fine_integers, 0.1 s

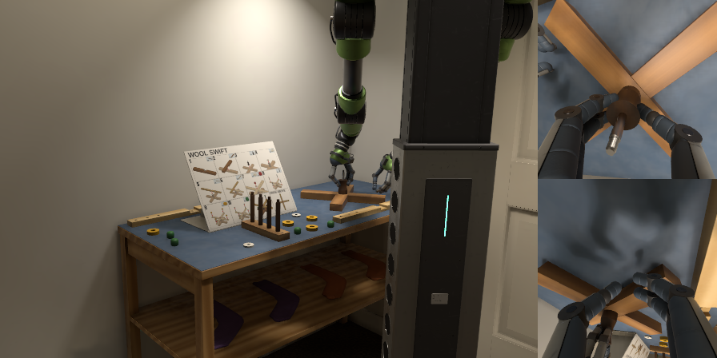R 645 -8 851, -1 42 -91, -87 -45 -19, 15, tips 0 -17 145, 12 16 146, -12 15 147. L 632 148 876, 7 -14 -99, -42 89 -16, 21, tips 0 19 143, 12 -20 146, -12 -19 146. Base. Camera -1453 491 1351, 98 -1 -21, -1 -100 0
64496,-800,85122,-23849,13908,3204,1528,0,-1675,14543,1151,1579,14640,-1151,1546,14657,63215,14780,87636,-6718,30231,-2363,2091,0,1853,14322,1151,-1970,14554,-1152,-1927,14563,0,0,0

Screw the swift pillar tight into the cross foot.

64536,-789,85105,-23852,13911,3206,1572,0,-1676,14602,1151,1614,14694,-1152,1557,14682,63245,14774,87613,-7290,30064,-2341,622,0,-1010,12847,1152,510,13559,-1152,636,13482,5,2,-3
